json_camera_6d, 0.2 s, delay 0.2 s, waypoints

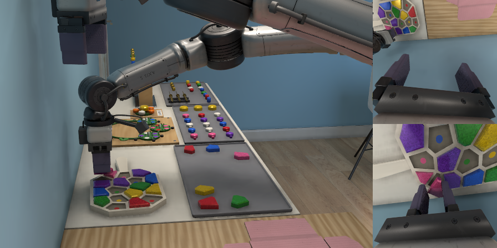R -200 95 1154, 1 95 30, 14 30 -94, 29. L -170 -123 821, 0 95 31, -14 30 -94, 94. Base. Camera 1345, 0 -95 -31
{"right": {"position": [-0.200, 0.095, 1.154], "rotation": [0.991, -0.048, 0.129, 0.137, 0.299, -0.944], "gripper": 0.029}, "left": {"position": [-0.170, -0.123, 0.821], "rotation": [0.990, 0.040, -0.133, -0.139, 0.302, -0.943], "gripper": 0.094}, "base": [0.000, 0.000, 0.000]}

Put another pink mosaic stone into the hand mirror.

{"right": {"position": [-0.203, 0.101, 1.156], "rotation": [0.992, -0.038, 0.124, 0.130, 0.299, -0.945], "gripper": 0.021}, "left": {"position": [-0.170, -0.123, 0.821], "rotation": [0.990, 0.040, -0.133, -0.139, 0.303, -0.943], "gripper": 0.094}, "base": [0.000, -0.001, 0.000]}
